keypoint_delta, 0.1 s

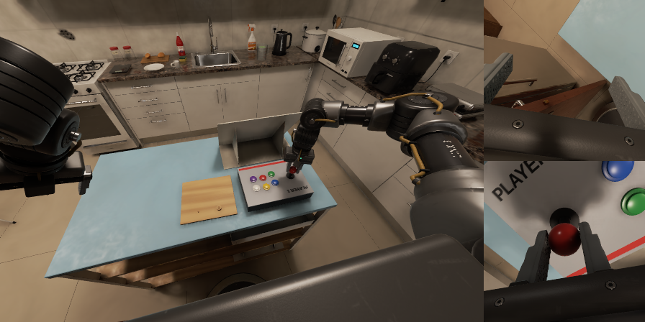R 230 574 451, 0 100 0, -99 0 17, 33. L -417 298 169, -62 78 -9, 62 55 56, 110. Base. Camera 680, 0 75 66, 100 0 0

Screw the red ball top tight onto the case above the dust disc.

R500500500510500499490500502 L500500500 B500500500
